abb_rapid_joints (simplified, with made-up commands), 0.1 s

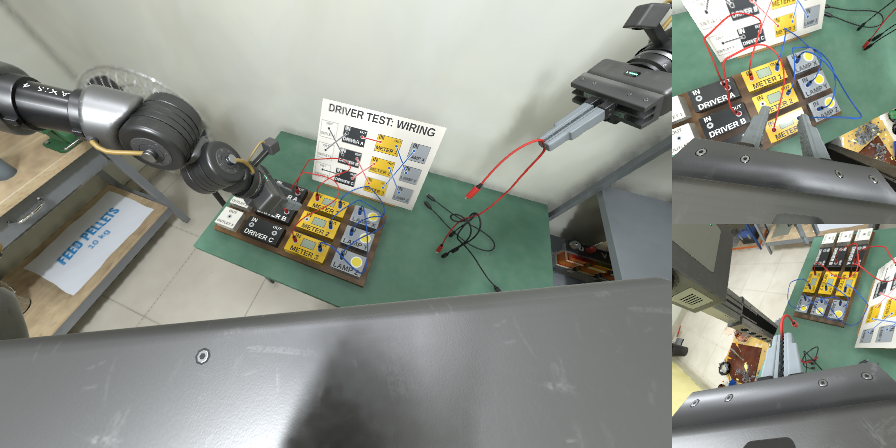R joints 143 67 -135 100 -81 67 -147, 388 -394 468, -23 71 -67, 97 10 -23, 3. L joints 103 31 -115 130 -40 -21 119, 452 76 271, 26 -47 -84, -88 -47 -1, 41. Torso joints 871. Base. Camera 116 -6 729, 49 -5 -87, -9 -100 0
T_ROB_R: MoveAbsJ [142.9,66.8,-134.6,99.6,-80.6,66.6,-146.8], v10, fine, tool0;
T_ROB_R: g_MoveTo 3.2;
T_ROB_L: MoveAbsJ [103.0,30.5,-115.2,130.3,-40.5,-21.1,118.6], v10, fine, tool0;
T_ROB_L: g_MoveTo 40.9;
Set_torso [871.1];
Set_base [0.0,0.0,0.0];

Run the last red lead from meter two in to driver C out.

T_ROB_R: MoveAbsJ [147.5,66.1,-132.6,99.6,-82.1,66.7,-151.1], v200, fine, tool0;
T_ROB_R: g_MoveTo 0.0;
Set_base [0.1,0.0,0.0];
